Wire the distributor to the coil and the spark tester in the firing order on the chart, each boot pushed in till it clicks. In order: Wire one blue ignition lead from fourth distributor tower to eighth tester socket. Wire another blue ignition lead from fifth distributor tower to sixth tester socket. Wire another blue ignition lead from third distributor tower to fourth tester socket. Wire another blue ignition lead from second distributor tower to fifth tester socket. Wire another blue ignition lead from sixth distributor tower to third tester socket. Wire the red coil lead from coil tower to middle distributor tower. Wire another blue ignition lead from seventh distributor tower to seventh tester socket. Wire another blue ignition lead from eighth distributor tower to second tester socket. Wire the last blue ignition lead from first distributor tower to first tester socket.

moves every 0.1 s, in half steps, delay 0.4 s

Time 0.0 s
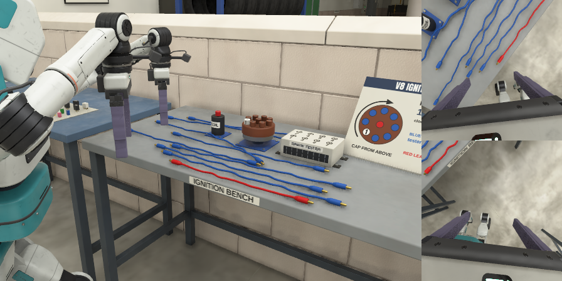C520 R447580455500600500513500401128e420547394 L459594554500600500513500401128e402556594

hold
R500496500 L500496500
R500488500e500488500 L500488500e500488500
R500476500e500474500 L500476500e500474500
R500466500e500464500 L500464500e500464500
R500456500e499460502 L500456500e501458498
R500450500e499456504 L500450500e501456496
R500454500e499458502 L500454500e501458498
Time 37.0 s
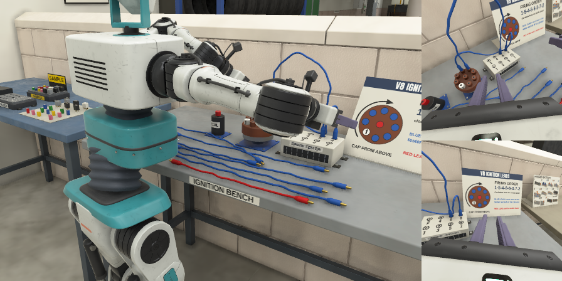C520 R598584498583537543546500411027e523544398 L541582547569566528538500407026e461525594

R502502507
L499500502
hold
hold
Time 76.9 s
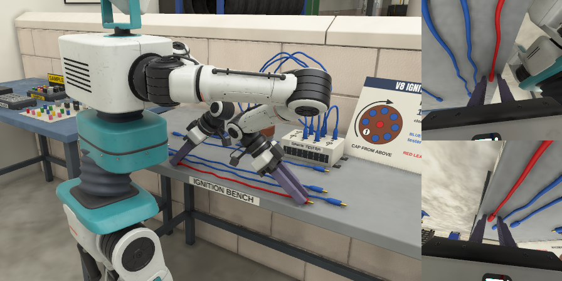C520 R563629476565570471540500591030e549545438 L467630544441576526459500409030e469545582

hold
hold
hold
hold
hold
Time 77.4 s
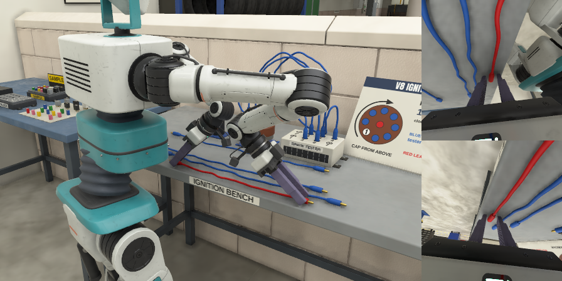C520 R563629476565570471540500592030e549545438 L467630544441576526459500409021e469545582

hold
hold
R498494501505500512500e499500502 L504490499496500491500e494476515
R495484505511500526500 L509478498492500479500
R488468511521502537500 L514462502486498469500
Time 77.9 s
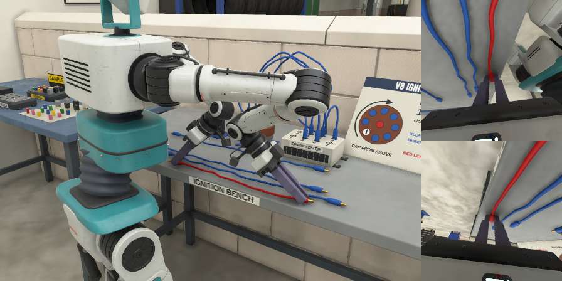C520 R563629476565570471540500591015e549545438 L467630544441576526459500409014e469545582

R481458522527504543500 L522452504483498466500
R476454535531508544500 L530448511482500460500
R473454542533512545500 L537448515482498455500
R470456547533516545500 L541450516480496453500
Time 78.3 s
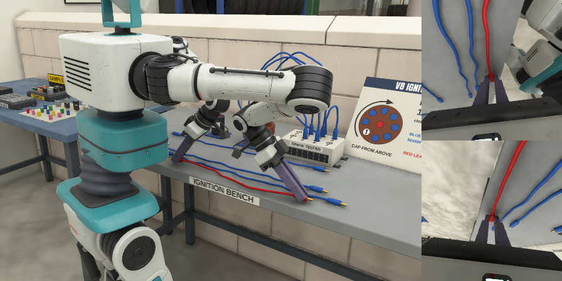C520 R562626478552582477541500591015e546540427 L469625544453585522459500409014e466537589

R469458551533520545500 L543454518480496453500e418460568
R469460556533526545500e492494491 L543458523480492453500
R468460560532528542500e497492497 L545458525480488455500
R469458564530530540500 L546458528479486457500
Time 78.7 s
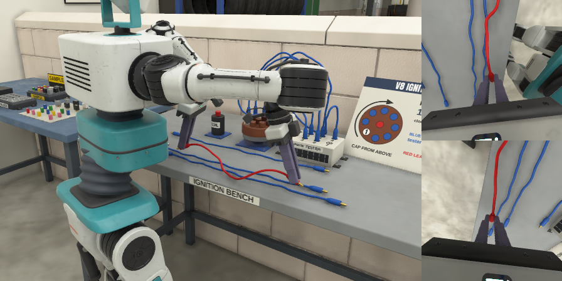C520 R556616486520598496550493586015e539538415 L477614547484598508461501408014e452525604

R471460566527534537500 L545460532479484457500
R474460569524538534500 L544462535479480458500
R474460576520540531500 L544462542478476460500
R476462583515542521500 L543462546479472465500
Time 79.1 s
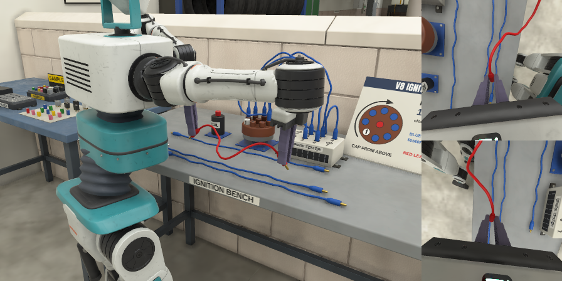C520 R550607499490598518569493572015e538536414 L487604553519598493468500405014e432522617

R481464588509544513500e519478537 L541464553480468469500
R484464593503544503500 L538466563483464479500
R488466599499542498500 L535470573487462488500e463502504
R490470601499542498500 L531474582494460498500
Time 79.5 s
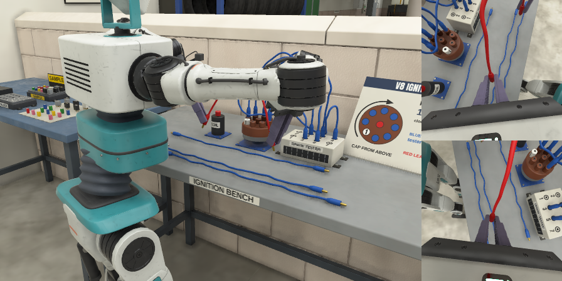C520 R544598516478590538588501547015e541536418 L496596561548586484485491402014e412528626

R493474604502542499500 L523480588500460508500
R494478607506542500500 L515486592504458509500
R498484610508540502500e507464598 L508490594507458506500
R501490613511538505500e501472598 L500498596510458503500
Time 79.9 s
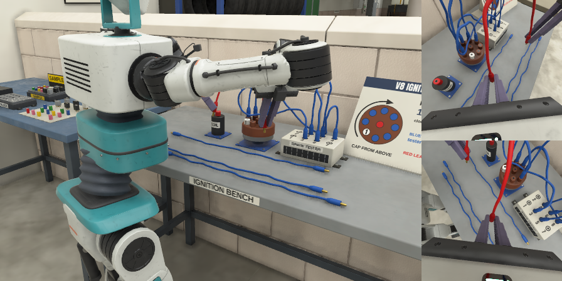C520 R541591537491590543599502517015e546527433 L504589577560579492511482402014e403529627

R507496614513536506500e498484595 L495506596515460500500
R513506616518528501500e497500591 L494514594519470493500
R517516613522518496500e496512580 L494520586520478487500
R521524593526510491500e496520557 L500522566523488484500
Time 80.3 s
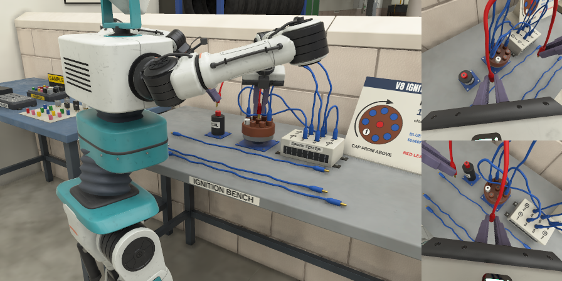C520 R540587561503588548599504487015e548519455 L506587598555582514542487410014e404527627

R520526568525504484500 L506520543524496482500
R517522542521502483500 L510514524521500485500
R511514526516500488500 L509508513515500490500
R505508512510500495500
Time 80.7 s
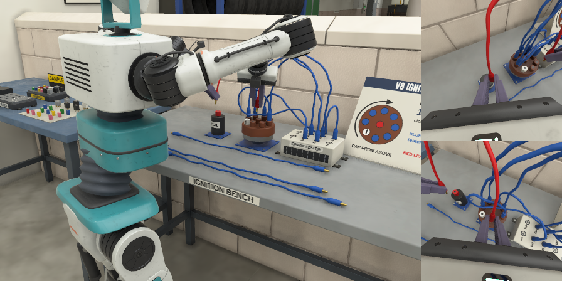C520 R543590585512580559596505473015e547521473 L505591616557574535557495418014e401531627

L502502501502500499500
hold
hold
R502510494512500495500 L502506501503502497500
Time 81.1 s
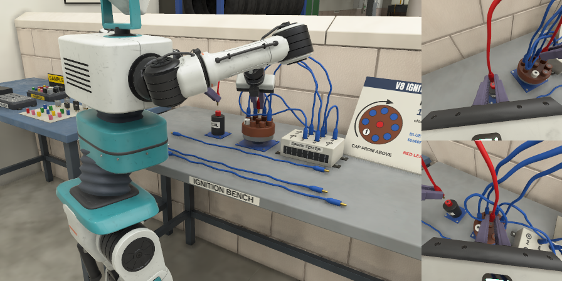C520 R545593592519571568596500473015e548525475 L507593620563565543557500418014e401535628

R501516490523500492500 L502510501504502495500
R498518491527498493500 L500512500e502502499
R497516495524498495500 L500510500
R499514498516500496500 L500510500
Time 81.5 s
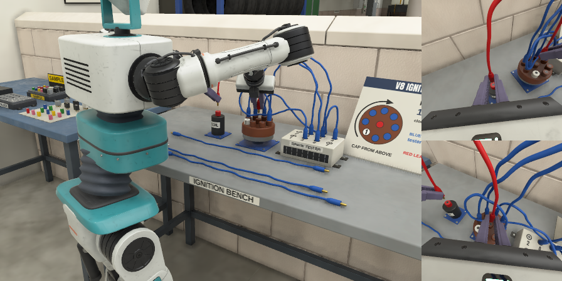C520 R545594591520568570596500472015e548527474 L507594620564564544556500417014e401535628

R500512500507500498500 L500510500
R501512502 L499510502
R501512504496500501500 L500510500
R501508504486500504500 L500508500
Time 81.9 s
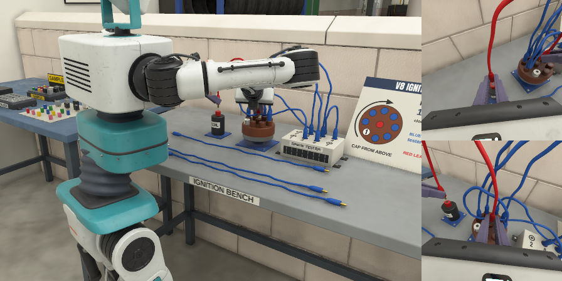C520 R545598590522555581596501473015e551540467 L507596620565562544556500417014e401536628

R503506505477500506500 L500508500
R503506505476502505500e485436544 L499510502
R503504505478502504500 L500510500
R501504502487500502500
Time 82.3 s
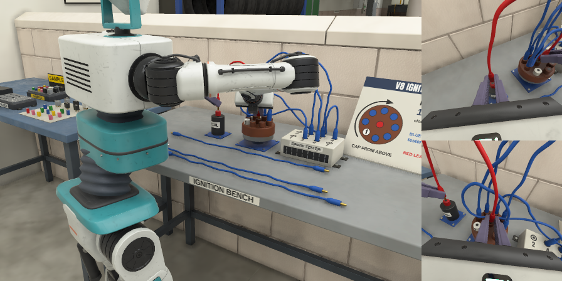C520 R545600591521558579596501473015e551538469 L507598620565562544556500417014e401537628

hold
hold
R501516498 L500516500
R500530500 L500530500
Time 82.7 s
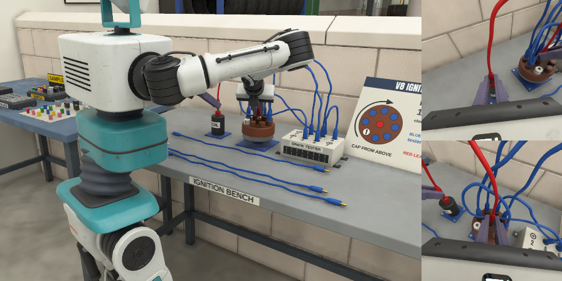C520 R545600592519570569596500473015e548527476 L507600620565562544556500417014e401538628

R502540501 L502540501
R502544501 L502542501
R502542501 L502542501
hold
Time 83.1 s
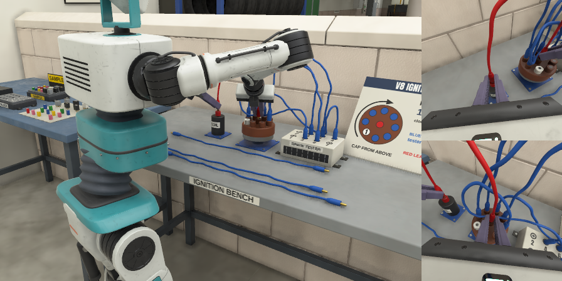C520 R545602592520569570596500473015e548529476 L507602620566561545556500417014e402539628

hold
R500520500497500503500 L500518500497500503500
R500504500500500500514e499492498 L500504500499500502514
R500500500500500500506e498490499 L500500500499500502506
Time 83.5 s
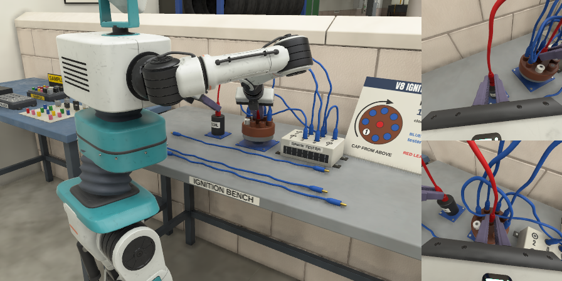C520 R545603592520567571596499473015e549532476 L507603620567559546556501417014e402541628

Re499498502 L500500500500500500500
hold
hold
L500500500
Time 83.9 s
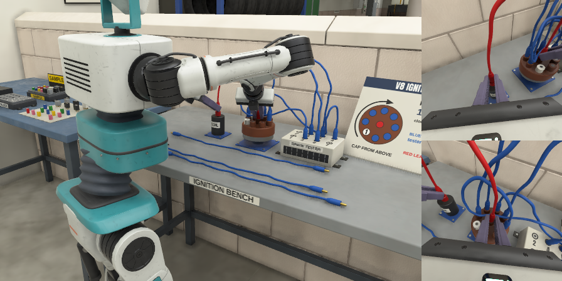C520 R545603592520567572596500473015e549531475 L507603620566559546556501417028e402542628

R498498499 L499498498
R496492493 L493492494
R495484482 L484486489
R492472471 L472476482
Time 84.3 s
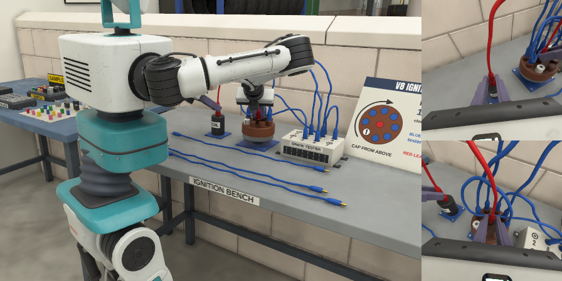C520 R545603592520567571596500473021e549531475 L507603620567559546556501417020e402542628

R490462462498500499509 L465470477499500502504e477482500
R487460459495500503500 L469472479499500504500e484476499
R488460455490500505500 L473476484500500508500
R488452440483502508500 L472478488496500520500
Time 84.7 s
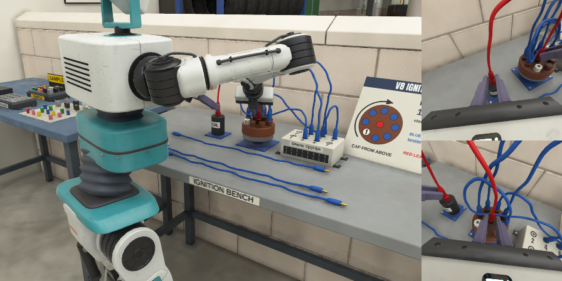C520 R544599588520567572596500473021e549529472 L503600617567559546556501417020e399541628

R487442423474502509500 L470480489495502532500
R484436412469500512500 L470486489492504541500
R483438408465496513500 L471492492491508547500
R487442407461490514500 L471496494488512549500
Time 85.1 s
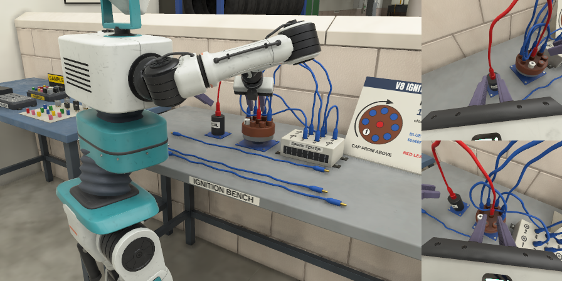C520 R541588575518574565596501472030e548520463 L496593613560566544556505417024e397535628

R492446406460486516500 L472502496488516549500
R497454410458478515500e489480487 L474506497488520549500e534472491
R502462413457470513500 L474508495488522549500
R511474420457464506500 L474510497489526547500
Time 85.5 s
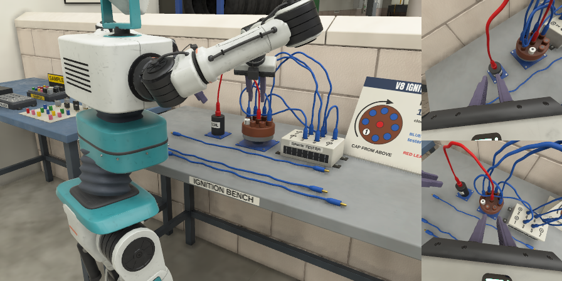C520 R539576557510588547597502475030e544510452 L490592612540584537547516413024e400526627

R519484426458458502500 L475512499489528545500
R526496437461454497500 L477516502492528541500
R533508449462450493500e497492541 L477518502492530541500
R541518460464448488500e497492547 L477518502494532542500
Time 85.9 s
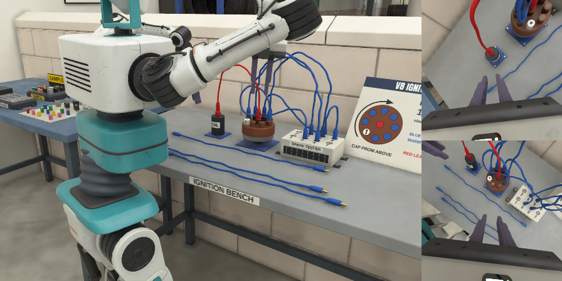C520 R539568538496598519600505494030e543507451 L484593611512596525525521405024e408522625

R544524469467448484500e498496543 L476520504497534541500
R548532476470450481500 L476524504498534537500
R550536485471452477500 L477524506498534537500
R552542494474452476500 L477526506500534537500
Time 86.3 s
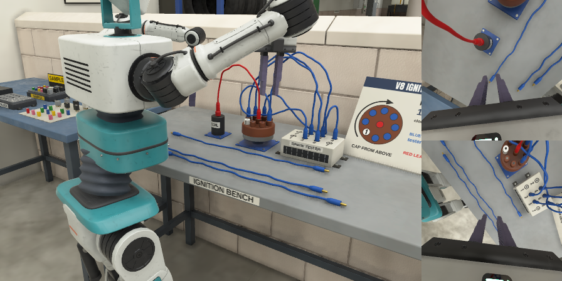C520 R546568527499600490595504530030e543506459 L479596611486597519496518402024e418522623

R554548501476454474500 L479528507502534536500
R555554503477456473500 L481532507503534532500e547516480
R554558509479458471500e498512537 L483536508504532530500e544504477
R554564515481462472500e499516541 L483538508503528526500e540500476
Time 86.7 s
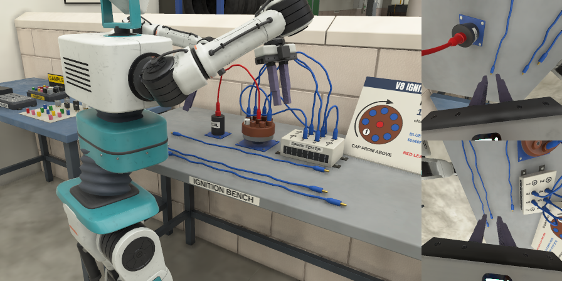C520 R556576523521594472578501562030e543507467 L474602612464590524466511406024e429525620

R555570518483464472500 L488538507503522520500e532508482
R554584522486470477500 L491540504503512511500
R549592525490478483500e511566541 L493538502
R540590520495488488500e515576529 L496528501500502500500
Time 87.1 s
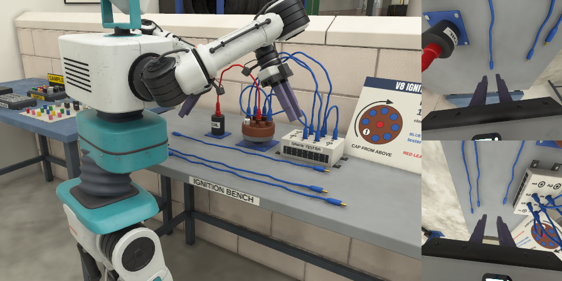C520 R569589525549581468555499584030e543510475 L470609614451579536443502418024e439527615

R529584515e514576516 L500514500
R518566509e511562505 L500506500
R510546503e506540502
R504524501502500501500e504522499
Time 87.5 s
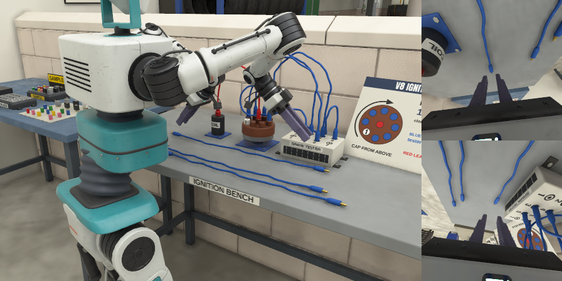C520 R580610530565570471540501592030e545523484 L468617614449576540438500421024e442531614

R500508500e502508499
hold
hold
R516522494 L489524509500498500500
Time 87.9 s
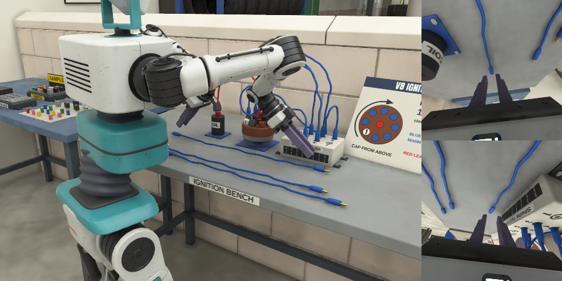C520 R582619531565571472540500592030e546533486 L468618614449576540438500421024e442531614

R531542488500502500500 L476548518
R531546486e507538491 L476550520500498500500
R526536489e507534483 L481538515
R517526490e505526489 L484526512e495512505
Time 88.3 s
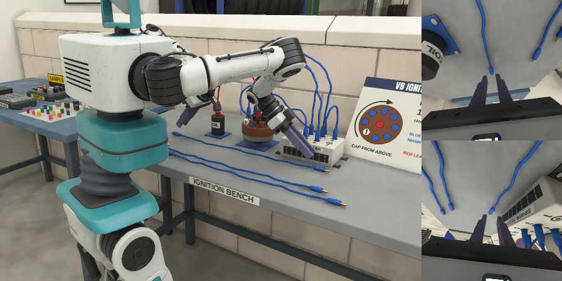C520 R584622530565571472540500592030e546534485 L467621616449576539439500421024e441532614

R512516493 L490518507
R507506498 L497508503500500500500
hold
hold
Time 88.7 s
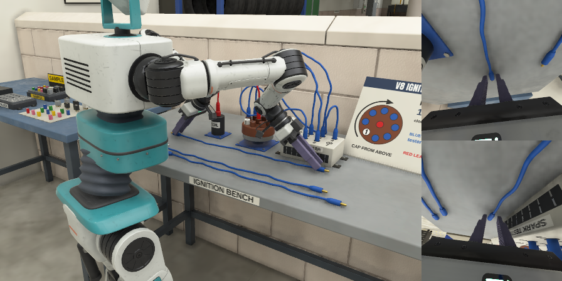C520 R589629528564571471541500591030e547542483 L463629619449576539440500420024e439537617

R500500500500500500470 L500500500500500500475
hold
hold
hold
hold
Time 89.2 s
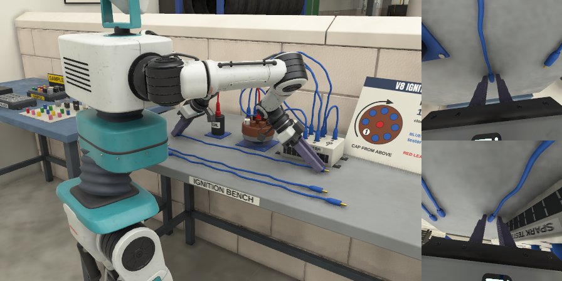C520 R590629527565571471541500591030e548542483 L462630619448576539440500420024e439537617

hold
hold
hold
R498498501505500510500 L502490499495500490500
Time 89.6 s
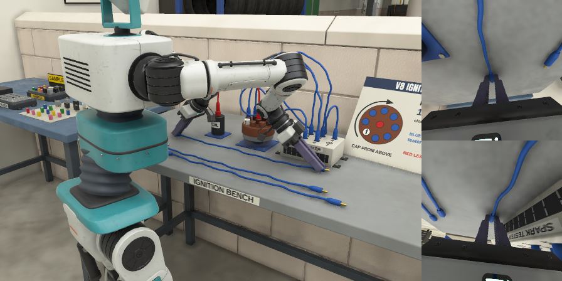C520 R590629527565571471541500591015e548542483 L462630619448576539440500420014e439537617

R495492503510500522500 L507478496488498476500
R487486502517500534500 L518466488481494463500
R482480503526500541500 L526460482477492456500
R480480505533500545500 L534460476475490449500
R479480507537500546500 L541464472476486445500
R477482506539504546500 L546470470474482445500e404498516
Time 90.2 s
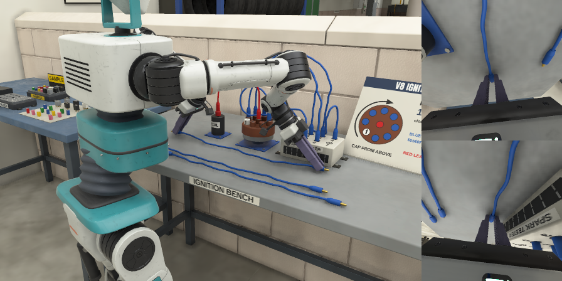C520 R588628528553581477541500591015e550540476 L464626618461586532441503419014e429532621

R479482507539508546500 L547474468474480447500
R479480507536512548500e498514443 L549474468474478447500
R482476505534516547500e498512458 L551474469476476447500
R484476506532522547500 L553474467475474451500
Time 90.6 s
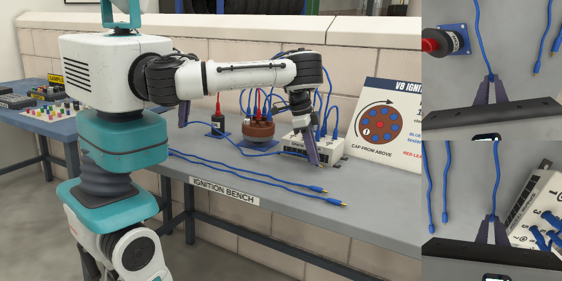C520 R584623529522598501544490589015e552539458 L473618612497599513453510412014e407529627

R486474506528526548500 L556474466474470453500
R488474505524532546500 L556474466473468455500
R492472506520536545500 L557472467473466457500
R498470506513542541500 L560472465474464461500
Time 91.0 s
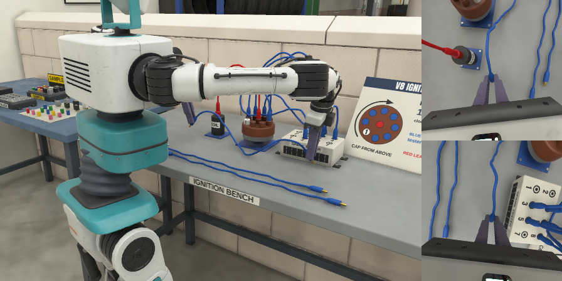C520 R579618530485595529561486578015e551542448 L485611604538592496476506403014e390534627

R505470505508546536500 L564472464474462468500
R513470506502550523500 L568472459474460476500
R521470506496554513500e495476467 L573472456477458485500
R527470508492556506500e494470469 L579472458485458500500e627498501
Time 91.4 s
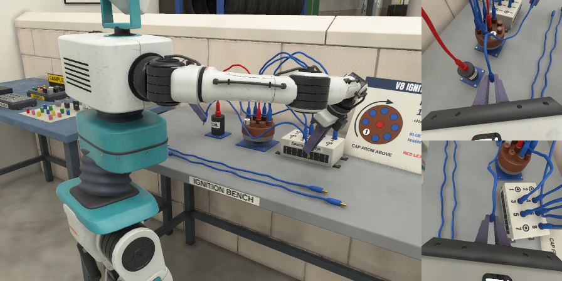C520 R578612531469583546581498558015e551547444 L497606598563577494499492400014e385539627

R533472509491556504500e497486480 L582472459494460513500e660476486
R540474514490556499500e497474489 L587472458502464521500e676462461
R548478516492556498500e498468499 L588472461508468523500e669458440
R552480528502548494500e502478509 L591472466516474515500e651460423
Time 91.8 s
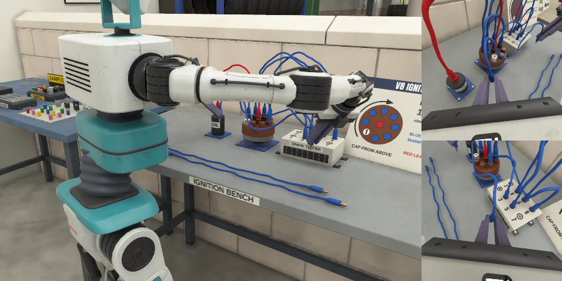C520 R582606533480581555597510522015e549543437 L513600589571570503528476407014e403542628

R556488537509538490500 L593476475523480507500e629472414
R547500540518522487500 L580488490526488495500e586488433
R533508538523508484500 L562500503528498483500e550502456
R519512528521502485500 L539506509524502482500
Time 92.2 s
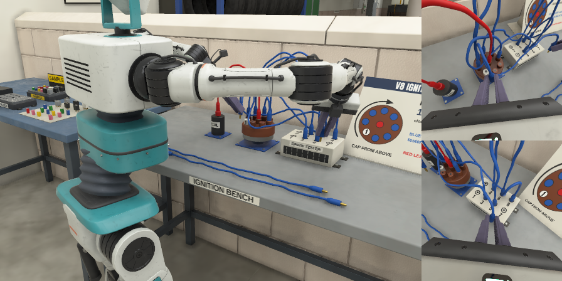C520 R592601537503583555598508482015e549538437 L532594581557579523553487416014e439534616

R509508519515500490500 L521506508516502486500
R504506509508500494500 L509504507509502492500
hold
hold
